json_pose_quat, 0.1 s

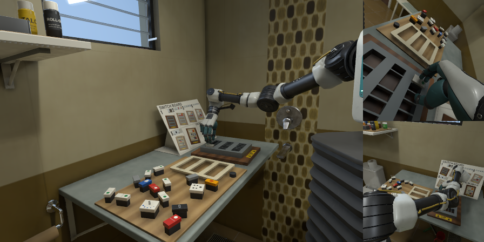R 414 -589 81, 1 1 -100, 51 86 1, 39, tips 15 21 125, 24 75 127, 6 75 127, -10 40 66, -22 39 59. Base. Camera 516 532 393, 5 -98 -18, -100 -4 -4
{"arm": {"position": [0.414, -0.589, 0.081], "rotation": [0.001, 0.264, 0.964, 0.007], "gripper": 0.039, "thumb": [0.015, 0.021, 0.125], "index": [0.024, 0.075, 0.127], "middle": [0.006, 0.075, 0.127], "ring": [-0.010, 0.040, 0.066], "little": [-0.022, 0.039, 0.059]}, "base": [0.000, 0.000, 0.000]}

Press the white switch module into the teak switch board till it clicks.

{"arm": {"position": [0.431, -0.569, 0.112], "rotation": [-0.001, 0.294, 0.956, 0.002], "gripper": 0.037, "thumb": [0.015, 0.022, 0.125], "index": [0.024, 0.073, 0.126], "middle": [0.006, 0.073, 0.126], "little": [-0.021, 0.039, 0.060]}}
